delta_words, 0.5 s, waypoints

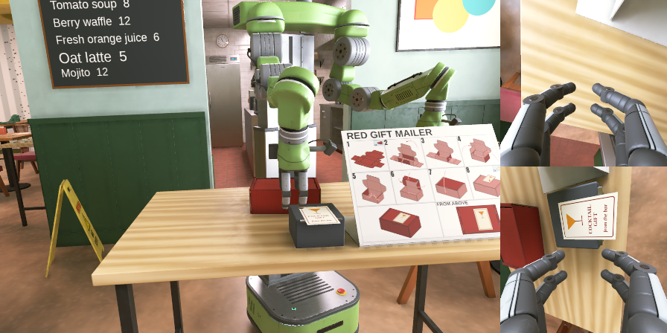R 89 231 724, 1 93 36, -2 36 -93, 54, tips 18 -35 146, 18 35 147, -18 36 146, -18 -35 146. L 587 221 1055, -2 100 7, -95 0 -32, 24, tips 18 20 147, 18 -20 147, -18 -20 147, -18 20 147. Base. Camera 368, -1 22 98, 100 4 0

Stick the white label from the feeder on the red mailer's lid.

R left 1 up 1 away 2 tipaway 0 close 1t500500500i500500500m500501500r500501500 L left 1 up 1 away 2 tipaway 0 open 1t500499499i500500500m500501500r500500500 B528520539
